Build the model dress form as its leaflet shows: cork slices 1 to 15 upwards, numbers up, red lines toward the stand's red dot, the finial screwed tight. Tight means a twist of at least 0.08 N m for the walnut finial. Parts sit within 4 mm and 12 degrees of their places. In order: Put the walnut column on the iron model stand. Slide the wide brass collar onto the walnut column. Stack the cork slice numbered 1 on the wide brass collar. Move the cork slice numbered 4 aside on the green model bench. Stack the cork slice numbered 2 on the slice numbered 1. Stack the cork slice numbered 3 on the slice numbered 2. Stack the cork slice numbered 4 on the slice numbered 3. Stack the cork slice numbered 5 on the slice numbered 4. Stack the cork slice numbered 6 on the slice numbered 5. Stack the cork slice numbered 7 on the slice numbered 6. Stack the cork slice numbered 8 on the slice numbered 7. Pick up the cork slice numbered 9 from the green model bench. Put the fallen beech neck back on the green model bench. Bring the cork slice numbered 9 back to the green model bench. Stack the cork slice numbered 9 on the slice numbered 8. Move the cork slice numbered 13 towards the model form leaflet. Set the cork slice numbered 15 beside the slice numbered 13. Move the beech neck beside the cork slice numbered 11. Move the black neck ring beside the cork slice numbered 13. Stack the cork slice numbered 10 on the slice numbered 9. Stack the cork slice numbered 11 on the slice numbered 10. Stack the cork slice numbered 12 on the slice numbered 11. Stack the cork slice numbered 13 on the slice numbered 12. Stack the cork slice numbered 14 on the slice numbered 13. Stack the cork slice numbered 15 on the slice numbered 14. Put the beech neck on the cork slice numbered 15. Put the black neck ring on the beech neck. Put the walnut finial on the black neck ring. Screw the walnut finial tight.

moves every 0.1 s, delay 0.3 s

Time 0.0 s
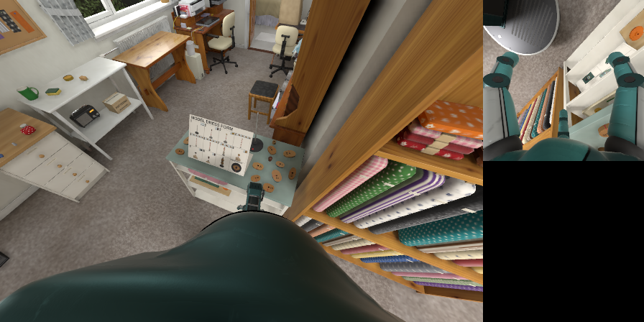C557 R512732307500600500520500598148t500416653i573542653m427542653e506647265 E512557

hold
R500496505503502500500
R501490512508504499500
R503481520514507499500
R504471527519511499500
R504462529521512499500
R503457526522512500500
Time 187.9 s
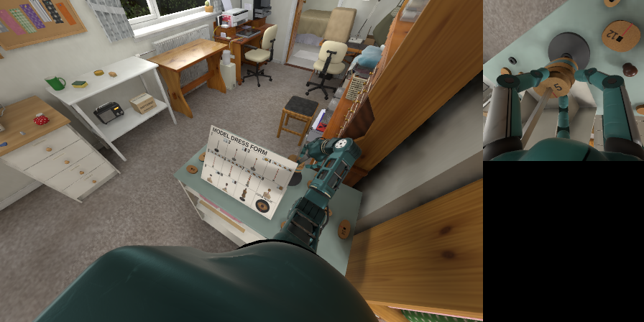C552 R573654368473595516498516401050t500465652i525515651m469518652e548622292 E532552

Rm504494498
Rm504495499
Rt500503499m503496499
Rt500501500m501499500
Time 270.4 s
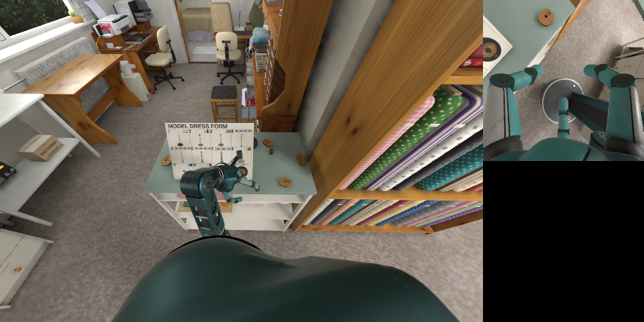C552 R505638324563578507518494402075t500454653i540523653m460523652e485647269 E476552

B500500572
B500499576
B500499579
B500499581
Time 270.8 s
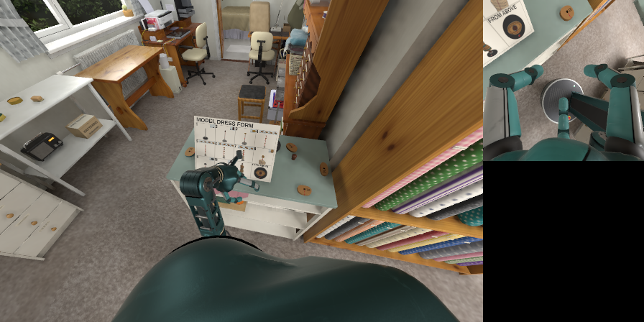C552 R505638324563578507518494402075t500454653i540523653m460523652e485646269 E476552

R499500499 B500499584
B500499585
B500499585
B500499585
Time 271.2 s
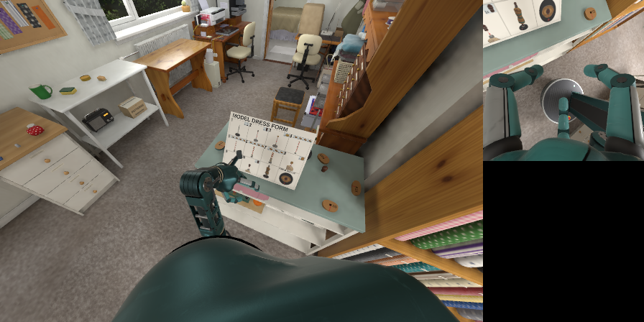C552 R505638324563578506518493402075t500454653i540523653m460523652e485646268 E476552

B500499584
B501499582
B501499579
B500499576
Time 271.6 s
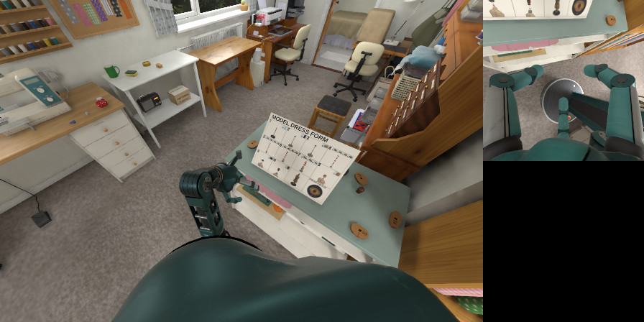C552 R505638324563578506518494402075t500454653i540523653m460523652e485647268 E476552

B500499572
B500499567
R501499500 B501499561
B501499556
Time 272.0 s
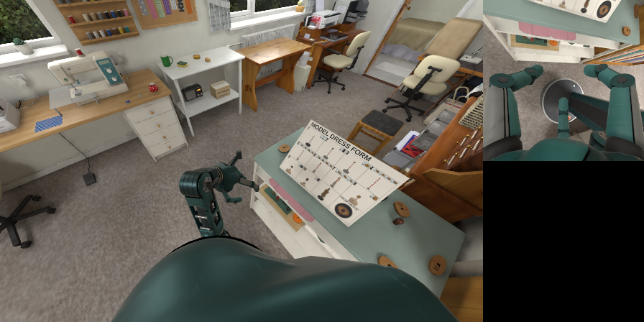C552 R505638324563578506518493402075t500454653i540523653m460523652e485646268 E476552

B501499550
B500499543
B500499535
B500499528
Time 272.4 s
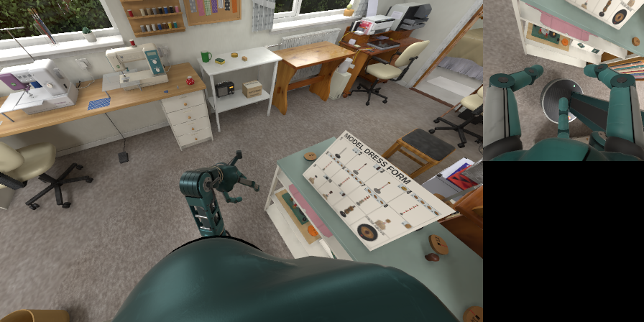C552 R505638324563578507518494402075t500454653i540523653m460523652e485646269 E476552

R501500500 B501499521
B501499513
hold
B502499500
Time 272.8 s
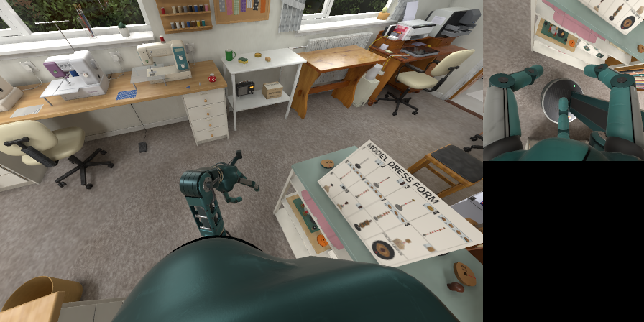C552 R505638324563578507518494402075t500454653i540523653m460523652e485646269 E476552

R501500499 B505499496
B510499495
B514499494
B518499494
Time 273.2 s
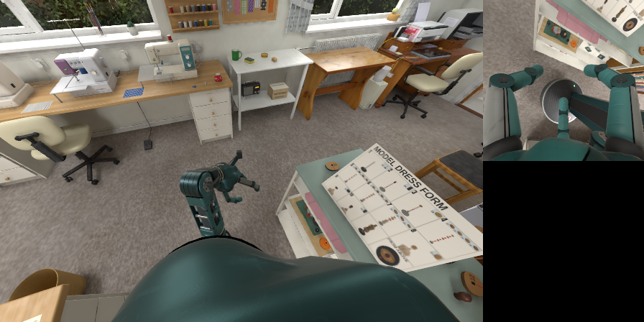C552 R505638324563578507518494402075t500454653i540523653m460523652e485646269 E476552

B522499493
B526499493
B530500493
B534500492
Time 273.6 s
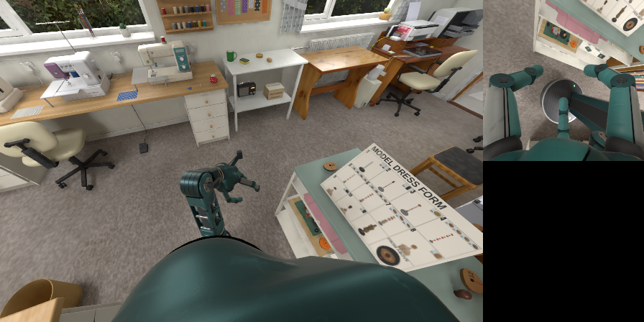C552 R505638324563578507518494402075t500454653i540523653m460523652e485647268 E476552

B537500488
B540500485
B544500482
B547500480
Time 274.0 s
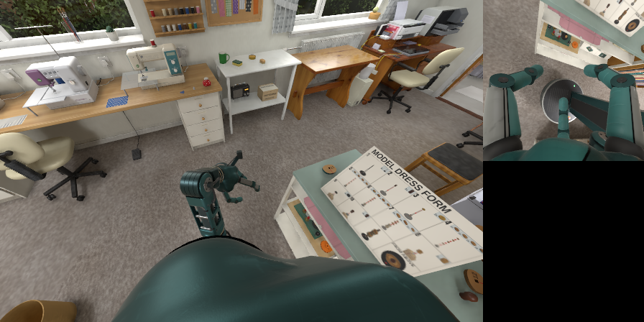C552 R505638324563578507518494402075t500454653i540523653m460523652e485647269 E476552

B551500477
B554500474
B556500471
B559499469
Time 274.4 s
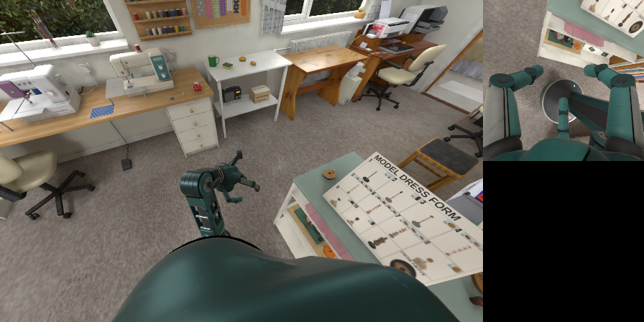C552 R505638324563578507518494402075t500454653i540523653m460523652e485647269 E476552

R501500500 B562499466
B564499465
B566499464
B568498461
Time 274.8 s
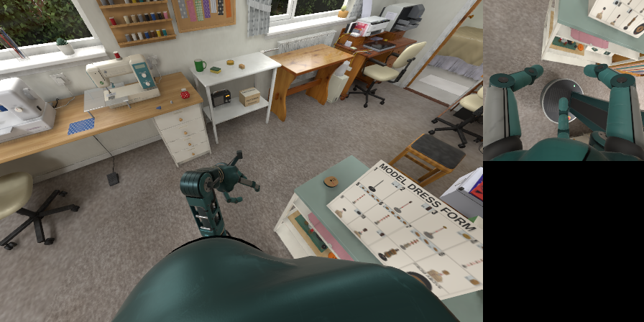C552 R505638324563578507518494402075t500454653i540523653m460523652e486647269 E476552

B570498459
B572498459
B573498459
B574498458
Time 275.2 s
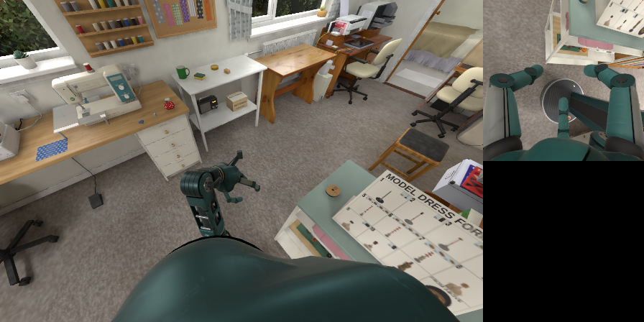C552 R505638324563578507518494402075t500454653i540523653m460523652e486647269 E476552

B575497457
B577497456
B577497457
B577497458
